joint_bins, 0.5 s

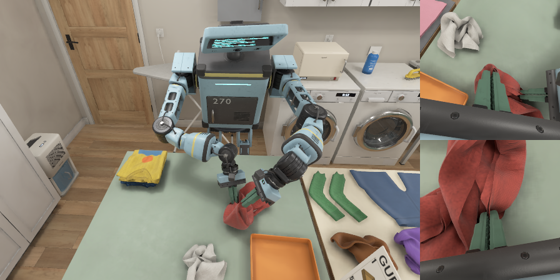R joints 87 13 -85 87 44 -72 59, 561 17 37, 45 15 -88, 31 -95 0, 3. L joints 104 16 -82 47 113 -64 -54, 681 50 181, 15 -64 -75, -98 -22 -2, 2. Torso joints 464. Base. Camera 1199 -29 869, -78 -6 -62, -7 100 -1

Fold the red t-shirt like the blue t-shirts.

143 154 136 160 144 121 116 10 128 128 128 128 128 128 128 1 128 128 128 128
